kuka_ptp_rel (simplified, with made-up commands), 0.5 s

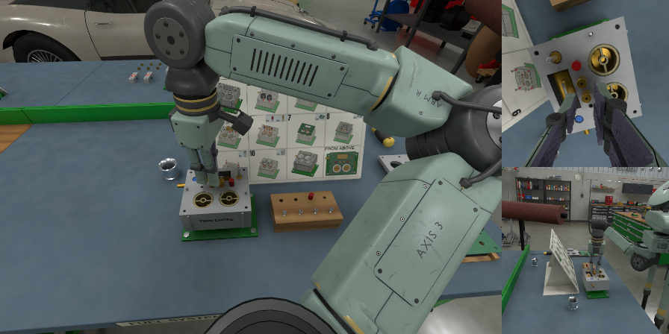R joints 41 113 -60 122 126 -101 2, 513 163 1002, 0 0 -100, -100 1 0, 20. Torso joints 584. Base. Head 13 45. Camera 236 18 1316, 69 15 -70, 22 -98 0

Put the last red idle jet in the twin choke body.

PTP_REL {A1 13.51, A2 -0.03, A3 2.31, A4 0.22, A5 1.29, A6 -1.52, A7 8.82}
